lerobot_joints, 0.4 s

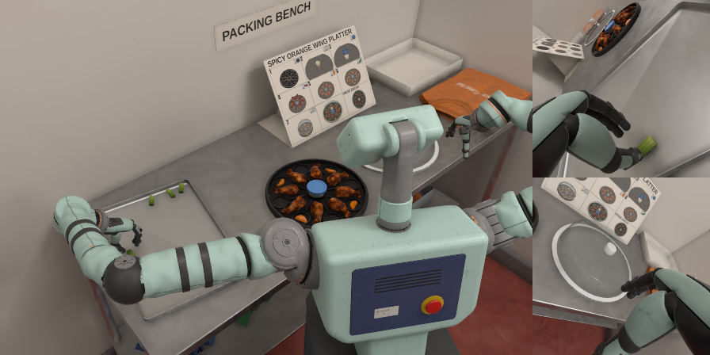R joints 49 131 -23 133 -92 57 -151, 423 -331 191, 0 0 -100, 100 0 0, 81, tips 13 -10 103, 18 89 104, 3 90 105. L joints 137 129 -137 80 164 -94 -63, 342 581 49, 1 -3 -100, -52 85 -3, 24, tips 12 -21 104, 18 -58 105, 4 -58 105. Torso joints 158. Base. Camera -550 359 1024, 74 -12 -66, -17 -99 -1
{"right_j1.pos": 48.7, "right_j2.pos": 131.2, "right_j3.pos": -22.8, "right_j4.pos": 132.7, "right_j5.pos": -92.4, "right_j6.pos": 57.0, "right_j7.pos": -150.7, "right_grip.pos": 100, "right_thumb_x.pos": 12.6, "right_thumb_y.pos": -10.3, "right_thumb_z.pos": 103.3, "right_index_x.pos": 17.8, "right_index_y.pos": 89.0, "right_index_z.pos": 104.3, "right_middle_x.pos": 3.4, "right_middle_y.pos": 89.6, "right_middle_z.pos": 105.3, "left_j1.pos": 137.1, "left_j2.pos": 129.2, "left_j3.pos": -136.7, "left_j4.pos": 79.8, "left_j5.pos": 164.0, "left_j6.pos": -94.2, "left_j7.pos": -63.0, "left_grip.pos": 30, "left_thumb_x.pos": 12.5, "left_thumb_y.pos": -21.1, "left_thumb_z.pos": 104.2, "left_index_x.pos": 17.8, "left_index_y.pos": -57.6, "left_index_z.pos": 105.1, "left_middle_x.pos": 3.9, "left_middle_y.pos": -58.3, "left_middle_z.pos": 105.3, "t1.pos": 158.4, "forward.pos": 0.0, "left.pos": 0.0, "turn_left.pos": 0.0}

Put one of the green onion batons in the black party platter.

{"right_j1.pos": 49.0, "right_j2.pos": 131.4, "right_j3.pos": -22.9, "right_j4.pos": 132.7, "right_j5.pos": -92.1, "right_j6.pos": 57.0, "right_j7.pos": -150.9, "right_grip.pos": 100, "right_thumb_x.pos": 12.6, "right_thumb_y.pos": -10.3, "right_thumb_z.pos": 103.3, "right_index_x.pos": 17.8, "right_index_y.pos": 89.0, "right_index_z.pos": 104.3, "right_middle_x.pos": 3.4, "right_middle_y.pos": 89.6, "right_middle_z.pos": 105.3, "left_j1.pos": 139.7, "left_j2.pos": 128.6, "left_j3.pos": -144.4, "left_j4.pos": 79.0, "left_j5.pos": 163.6, "left_j6.pos": -89.1, "left_j7.pos": -68.7, "left_grip.pos": 29, "left_thumb_x.pos": 12.5, "left_thumb_y.pos": -22.5, "left_thumb_z.pos": 104.3, "left_index_x.pos": 17.8, "left_index_y.pos": -56.6, "left_index_z.pos": 105.0, "left_middle_x.pos": 3.9, "left_middle_y.pos": -56.8, "left_middle_z.pos": 105.3, "t1.pos": 157.5, "forward.pos": -0.1, "left.pos": 0.1, "turn_left.pos": 0.0}
